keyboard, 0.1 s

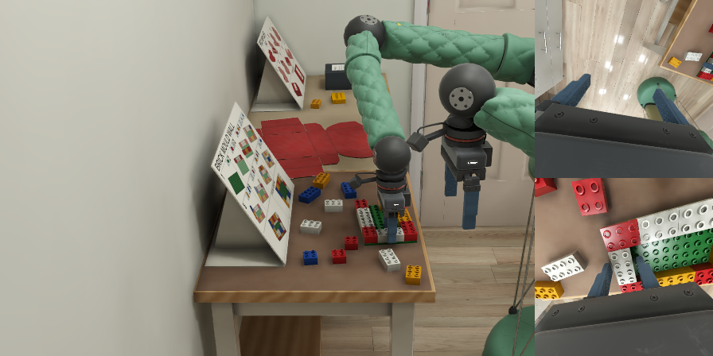R 247 870 1467, 0 100 0, -1 0 100, 43. L 299 583 1063, 0 100 0, -1 0 100, 110. Camera 894, -3 43 90, 100 6 0

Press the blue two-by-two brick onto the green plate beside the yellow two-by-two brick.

R> a1 r2 s1
